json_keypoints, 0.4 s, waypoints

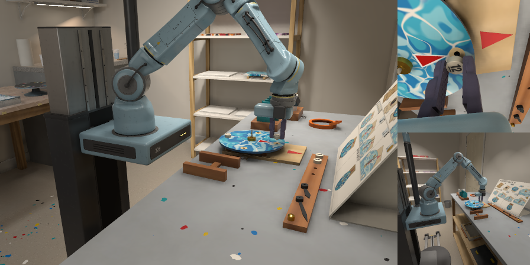R 581 8 60, 0 0 -100, 100 0 0, 19. Base. Camera 766 -926 364, -42 86 -30, 90 43 -1
{"arm": {"points": [581.0, 8.1, 180.5, 561.3, 8.4, 60.5, 600.1, 8.5, 60.4]}, "base": [0.0, 0.0, 0.000]}

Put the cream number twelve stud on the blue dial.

{"arm": {"points": [581.2, 9.4, 168.4, 571.2, 9.1, 48.4, 591.2, 9.0, 48.4]}, "base": [0.1, -0.4, 0.000]}
